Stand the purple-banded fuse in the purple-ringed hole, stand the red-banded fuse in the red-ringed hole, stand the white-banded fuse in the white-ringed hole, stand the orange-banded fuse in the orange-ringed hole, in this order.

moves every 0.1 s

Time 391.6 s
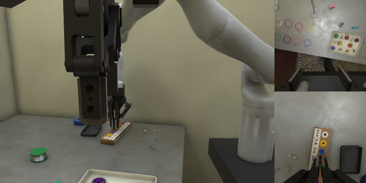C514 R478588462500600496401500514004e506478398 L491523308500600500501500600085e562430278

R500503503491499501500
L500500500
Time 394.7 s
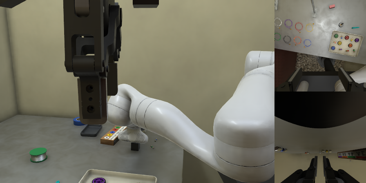C514 R505591466519551584403500523014e541547340 L491523309500600500501500600085e562430278

R500504500
R501506500499501500500
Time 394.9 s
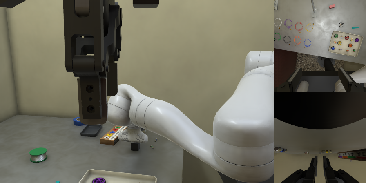C514 R505591466519551584403500523014e541547340 L491523309500600500501500600085e562430278

R501506500
R500504500
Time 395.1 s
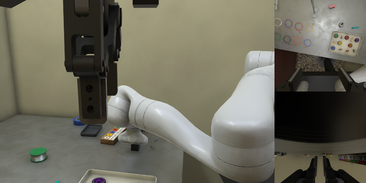C514 R505593466520552583403500524014e540548340 L491523309500600500501500600085e562430278

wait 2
R500500500500500500493
hold
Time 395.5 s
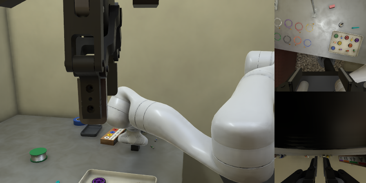C514 R505593466520552583403500524014e540548340 L491523309500600500501500600085e562430278

hold
hold
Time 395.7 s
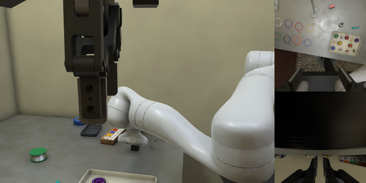C514 R505593466520552583403500524013e540548340 L491523309500600500501500600085e562430278

R500500500500500500496
hold
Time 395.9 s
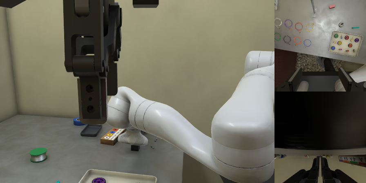C514 R505593466520552583403500524004e540548340 L491523309500600500501500600085e562430278

hold
hold
R500498500
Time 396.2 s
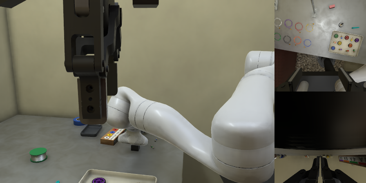C514 R505593466520552583403500524004e540548340 L491523309500600500501500600085e562430278

R499495499499501500500
R493489496492505502500
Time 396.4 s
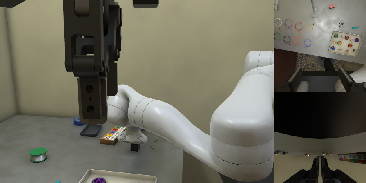C514 R505592466521553582403500525004e540547341 L491523309500600500501500600085e562430278

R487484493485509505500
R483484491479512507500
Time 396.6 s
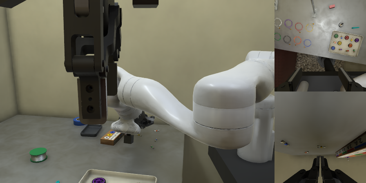C514 R501588464525565572406500533004e533535344 L491523309500600500501500600085e562430278

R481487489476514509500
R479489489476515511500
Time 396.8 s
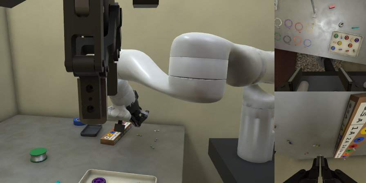C514 R498586462526575560408500540004e524520351 L491523309500600500501500600085e562430278

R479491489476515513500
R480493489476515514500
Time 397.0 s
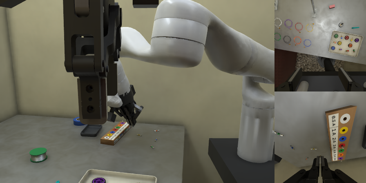C514 R492583459523589538415499553004e517507360 L491523309500600500501500600085e562430278

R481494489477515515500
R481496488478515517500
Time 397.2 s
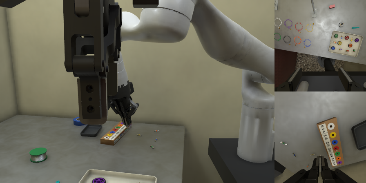C514 R488582456516597520422499563004e513496369 L491523309500600500501500600085e562430278

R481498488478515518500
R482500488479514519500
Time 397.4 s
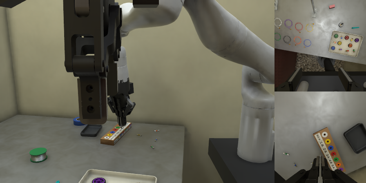C514 R484582454503600503430500571004e511487378 L491523309500600500501500600085e562430278

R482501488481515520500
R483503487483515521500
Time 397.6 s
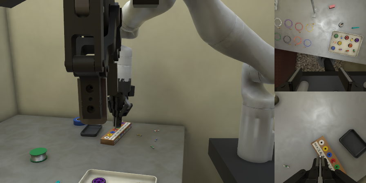C514 R480582451488599490438500579004e510481385 L491523309500600500501500600085e562430278

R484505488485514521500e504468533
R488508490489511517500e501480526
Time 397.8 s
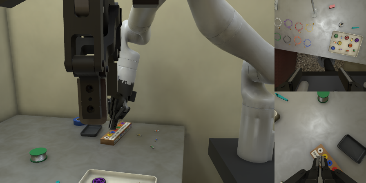C514 R477583449475595483444500583004e511474392 L491523309500600500501500600085e562430278

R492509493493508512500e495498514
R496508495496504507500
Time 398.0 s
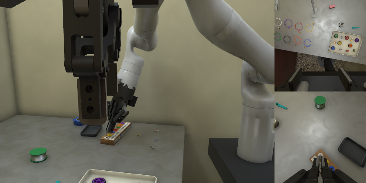C514 R475585447466592480449500586004e510474395 L491523309500600500501500600085e562430278

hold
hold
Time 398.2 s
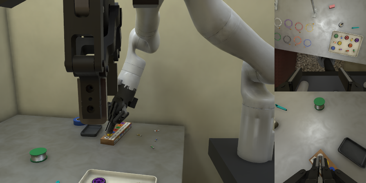C514 R475586447463591479450500587004e509474396 L491523309500600500501500600085e562430278

R501501500
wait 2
R501501501
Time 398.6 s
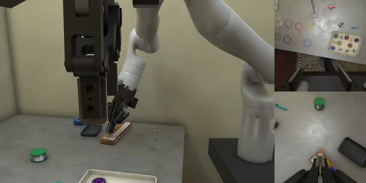C514 R475586447463591479450500587004e509474396 L491523309500600500501500600085e562430278

R502501501
hold
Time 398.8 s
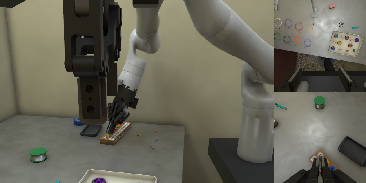C514 R476586447463591479450500587004e509474396 L491523309500600500501500600085e562430278

R500502500
R500503500
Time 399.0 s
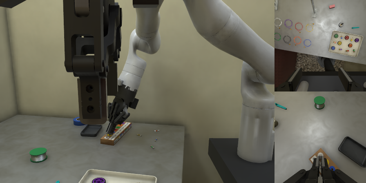C514 R476587447463591479450500587004e509474396 L491523309500600500501500600085e562430278

R500504500500500499500
R499505500502500495500
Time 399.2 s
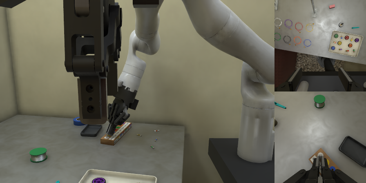C514 R476587448465591479451500587004e508475396 L491523309500600500501500600085e562430278

R498505499504500493500
R499502498504500495500
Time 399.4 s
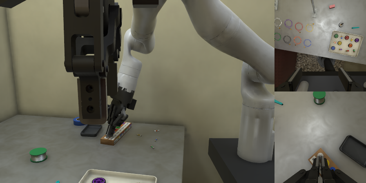C514 R475588447469593482451500587004e509477393 L491523309500600500501500600085e562430278

hold
R500500500
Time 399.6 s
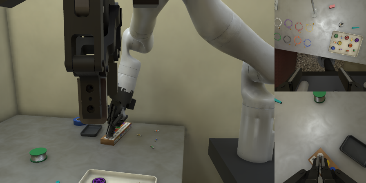C514 R475588447470594483451500587004e509477391 L491523309500600500501500600085e562430278

hold
R500500500500500500508
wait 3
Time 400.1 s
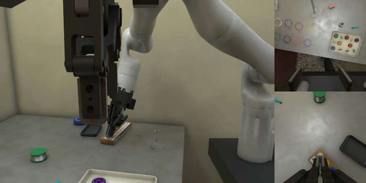C514 R475588447470594484450500587006e509477391 L491523309500600500501500600085e562430278

hold
hold
